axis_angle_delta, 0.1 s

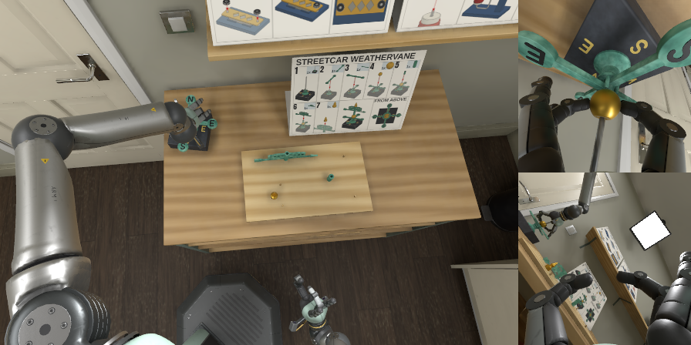R 388 -57 949, 36 69 62, -7 -65 76, 32, tips 0 -26 129, 23 102 129, 0 24 131, -23 103 129. L 536 594 971, 29 52 -81, -94 33 -12, 37, tips 0 29 129, 23 -82 144, 0 -26 131, -23 -78 145. Base. Camera 335 71 1960, 21 19 -96, 66 -75 -1

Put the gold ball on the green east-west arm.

right position: 0.0 0.0 0.0; gripper: 3.2; thumb: 0.0 0.0 0.0; index: 0.0 0.0 0.0; middle: 0.0 0.0 0.0; ring: 0.0 0.0 0.0
left position: -0.6 -1.3 1.4; gripper: 3.9; thumb: 0.0 0.3 0.0; index: 0.0 0.0 0.0; middle: 0.0 -0.2 -0.1; ring: 0.0 -0.1 0.0
base: 0.0 0.0 0.0
